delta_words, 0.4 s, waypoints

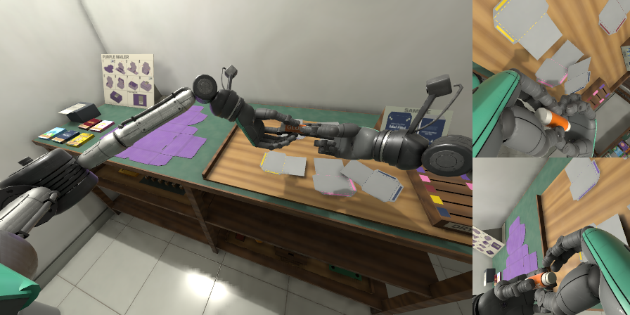R 148 234 340, -96 -1 29, 24 54 81, 31, tips 15 23 124, 24 68 125, 7 69 125, -10 41 58, -21 40 53. L 119 232 349, 95 0 -31, -8 -97 -24, 12, tips 15 -31 124, 22 -58 126, 4 -57 125, -12 -51 122, -27 -53 109. Base. Head 18 29. Camera 1204, -5 67 74, 100 7 0

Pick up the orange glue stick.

R right 0 open 10t500496500i500506500m500505500r500499505l500499506 L right 0 close 12t502487496i499511496m500503499r500500500l500500500 B500500500
